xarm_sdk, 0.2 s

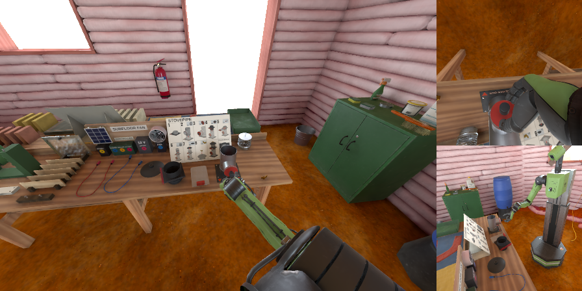R 493 -394 125, 62 -76 -22, 24 44 -87, 44, tips 15 17 124, 24 76 125, 6 77 125, -10 40 66. Base. Head -34 38. Camera 121 -49 729, 65 -44 -62, -56 -83 0
arm.set_servo_cartesian([492.7, -393.7, 124.9, -104.0, 26.9, -147.3])
arm.set_gripper_position(393)
arm.move_thumb(15.2, 17.2, 124.3)
arm.move_index(23.6, 76.5, 125.3)
arm.move_middle(6.2, 76.7, 125.0)
arm.move_ring(-9.9, 40.1, 65.7)
base.move(0.0, 0.0, 0.0)
head.move(-34.2, 38.0)

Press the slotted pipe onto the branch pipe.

arm.set_servo_cartesian([481.4, -388.0, 132.3, -104.0, 26.9, -147.4])
arm.set_gripper_position(390)
arm.move_thumb(15.1, 17.6, 124.3)
arm.move_index(23.5, 76.9, 125.4)
arm.move_middle(6.5, 76.7, 125.0)
arm.move_ring(-10.0, 40.5, 65.1)
base.move(0.1, 0.0, 0.0)
